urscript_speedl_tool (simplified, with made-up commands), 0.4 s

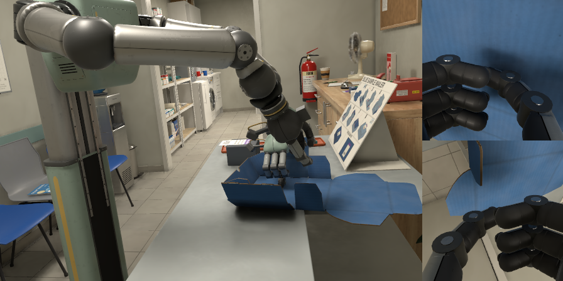R 202 253 813, 47 85 22, 22 -36 91, 0, tips 0 0 145, 23 11 108, 0 11 108, -23 11 108. L 168 377 999, -3 93 -36, 40 34 85, 0, tips 0 -2 143, 23 -12 108, 0 -11 108, -23 -11 108. Base. Camera 393, -2 22 97, 99 10 0

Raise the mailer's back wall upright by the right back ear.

right: speedl(in_tool([-0.027, -0.011, 0.188, 0.04, -0.17, -0.08]), a=5)
right: rq_move(255)
right: set_thumb([0.000, 0.000, 0.000])
right: set_index([0.000, 0.000, 0.000])
right: set_middle([0.000, 0.000, 0.000])
right: set_ring([0.000, 0.000, 0.000])
left: speedl(in_tool([0.000, 0.001, 0.000, 0.00, 0.00, 0.00]), a=5)
left: rq_move(224)
left: set_thumb([0.000, 0.006, 0.001])
left: set_index([0.000, 0.000, 0.000])
left: set_middle([0.000, 0.000, 0.000])
left: set_ring([0.000, 0.000, 0.000])
set_base([0.000, 0.000, 0.000])
